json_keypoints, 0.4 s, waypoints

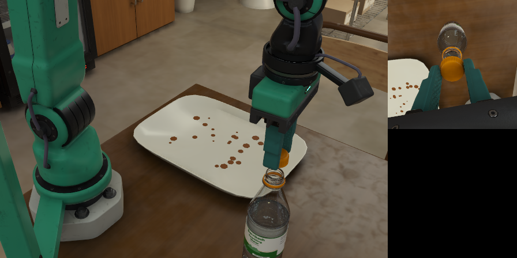R 313 -173 251, 0 0 -100, -63 -78 0, 31. Camera 141 -616 626, 10 80 -59, 99 -12 1
{"arm": {"points": [312.6, -173.0, 371.4, 328.7, -153.4, 251.4, 297.0, -192.9, 251.4]}}

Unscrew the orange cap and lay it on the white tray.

{"arm": {"points": [312.4, -173.0, 377.2, 318.8, -165.3, 257.2, 306.3, -180.8, 257.2]}}
